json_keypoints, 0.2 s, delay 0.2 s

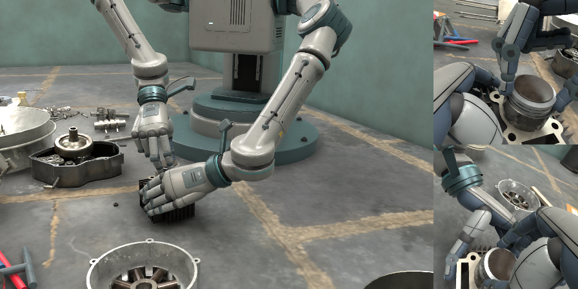R 555 54 111, -2 23 -97, 93 37 7, 41, tips 18 16 122, 24 72 123, 2 71 124, -8 28 64, -17 31 56. L 566 61 56, -47 -59 -65, -78 62 0, 93, tips 16 13 121, 22 -103 119, 4 -99 124, -12 -100 120, -28 -103 97. Camera 1218 459 420, -87 -38 -32, -41 91 2
{"right": {"points": [557.2, 27.2, 228.3, 526.8, 43.1, 109.4, 582.9, 65.4, 113.5], "thumb": [17.5, 15.8, 122.4], "index": [24.1, 71.5, 123.0], "middle": [2.1, 71.2, 124.0], "ring": [-7.9, 28.3, 64.4], "little": [-17.0, 31.3, 56.4]}, "left": {"points": [622.2, 131.9, 134.6, 521.5, 95.6, 56.2, 610.2, 25.5, 56.1], "thumb": [16.4, 12.9, 121.0], "index": [21.6, -103.2, 119.0], "middle": [4.0, -98.5, 123.7], "ring": [-12.3, -100.1, 119.7], "little": [-28.0, -102.8, 97.4]}}

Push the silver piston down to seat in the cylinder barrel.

{"right": {"points": [573.4, 32.1, 229.9, 536.9, 46.6, 114.3, 579.4, 63.1, 111.9], "thumb": [20.2, 61.5, 102.4], "index": [22.3, 59.1, 120.7], "middle": [4.9, 43.8, 112.4], "ring": [-8.0, 28.4, 62.9], "little": [-16.6, 31.3, 57.1]}, "left": {"points": [619.0, 130.4, 132.2, 522.2, 91.0, 53.6, 603.7, 26.6, 54.2], "thumb": [14.4, -18.1, 123.0], "index": [20.7, -74.3, 122.9], "middle": [5.3, -81.1, 123.7], "ring": [-11.7, -95.8, 120.9], "little": [-28.0, -102.7, 97.4]}}
